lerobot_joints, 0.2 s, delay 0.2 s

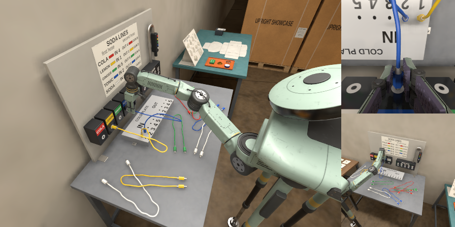R joints 27 110 -87 49 101 -97 12, 907 0 201, 15 4 -99, -22 98 0, 16. Torso joints 618. Base. Camera 248 582 915, 41 -62 -66, -84 -54 -1
{"j1.pos": 27.0, "j2.pos": 109.8, "j3.pos": -86.5, "j4.pos": 49.3, "j5.pos": 101.5, "j6.pos": -96.6, "j7.pos": 12.0, "grip.pos": 14, "t1.pos": 617.6, "forward.pos": 0.0, "left.pos": 0.0, "turn_left.pos": 0.0}

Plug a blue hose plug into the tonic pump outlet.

{"j1.pos": 25.9, "j2.pos": 109.2, "j3.pos": -86.5, "j4.pos": 47.7, "j5.pos": 99.9, "j6.pos": -94.3, "j7.pos": 11.1, "grip.pos": 0, "t1.pos": 617.7, "forward.pos": 0.1, "left.pos": -0.2, "turn_left.pos": 0.0}
